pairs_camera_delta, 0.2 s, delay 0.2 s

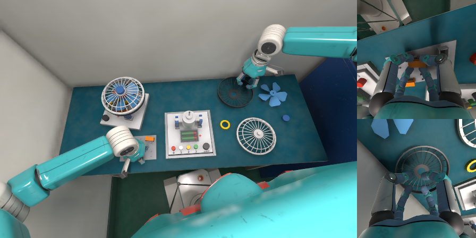R 290 -161 705, 1 38 92, -96 26 -10, 30, tips 0 -22 123, 21 0 123, 0 21 123, -21 0 123. L -161 142 669, 1 37 93, -84 51 -19, 22, tips 0 18 122, 17 0 122, 0 -17 122, -16 0 122. Base. Camera 694, -2 -38 -93

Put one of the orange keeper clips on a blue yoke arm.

R: position x=+0 y=+0 z=+0 grip=+1 thumb thumb_x=+0 thumb_y=+0 thumb_z=+0 index index_x=+0 index_y=+0 index_z=+0 middle middle_x=+0 middle_y=+0 middle_z=+0 ring ring_x=+0 ring_y=+0 ring_z=+0 | L: position x=+2 y=-7 z=-13 grip=-15 thumb thumb_x=+0 thumb_y=-21 thumb_z=-13 index index_x=-32 index_y=+0 index_z=-24 middle middle_x=+0 middle_y=+33 middle_z=-24 ring ring_x=+32 ring_y=+0 ring_z=-23 | base forward=+0 left=+0 turn_left=+0.0
